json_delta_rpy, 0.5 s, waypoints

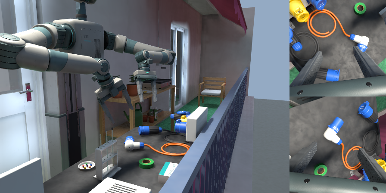R 440 -192 206, 14 45 -88, 45 77 46, 105. L 485 20 238, 29 -29 -91, -53 -84 10, 80. Camera 996 -1081 483, -43 88 -18, 90 44 0

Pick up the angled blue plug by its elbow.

{"right": {"position": {"x": -5.0, "y": 17.3, "z": -75.5}, "rotation": {"roll": 10.3, "pitch": -0.2, "yaw": -10.7}}, "left": {"position": {"x": -71.3, "y": -41.9, "z": -108.2}, "rotation": {"roll": -5.4, "pitch": -12.1, "yaw": -15.6}}}
